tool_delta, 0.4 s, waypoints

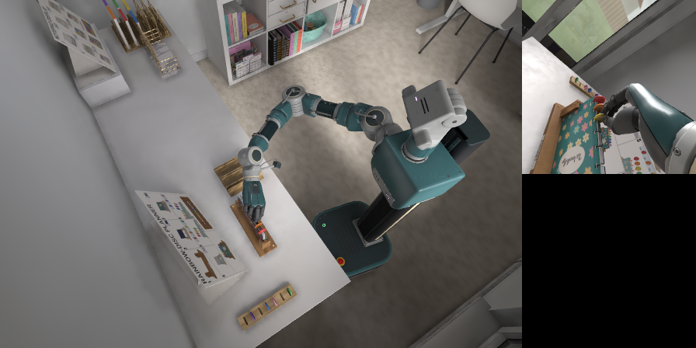R -39 1067 375, -17 85 -49, 29 -44 -85, 0, tips 14 42 123, 24 54 125, 7 55 125, -10 43 56, -22 42 51. Base. Camera 1990, -1 89 46, 100 1 0

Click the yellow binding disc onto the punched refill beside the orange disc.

R500501497500500500500t502510497i498494498m499494497r500500500l500500500 B500500500
